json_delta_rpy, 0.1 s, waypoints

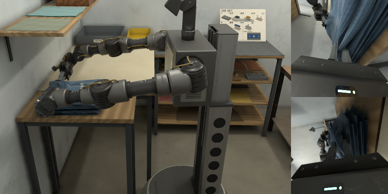R 734 -270 83, 17 94 -30, 0 -31 -95, 21. L 739 -40 82, 13 -94 -30, 1 31 -95, 13. Base. Camera 342 1380 803, -6 -89 -45, -100 7 0

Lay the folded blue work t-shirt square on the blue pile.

{"right": {"position": {"x": -0.5, "y": -8.0, "z": 0.0}, "rotation": {"roll": 1.2, "pitch": -0.1, "yaw": -0.4}}, "left": {"position": {"x": 0.7, "y": 10.0, "z": 0.0}, "rotation": {"roll": -1.6, "pitch": -0.1, "yaw": 1.0}, "grip": 0.20}, "base": {"forward": 0.8, "left": 0.0, "turn_left": 0.0}}
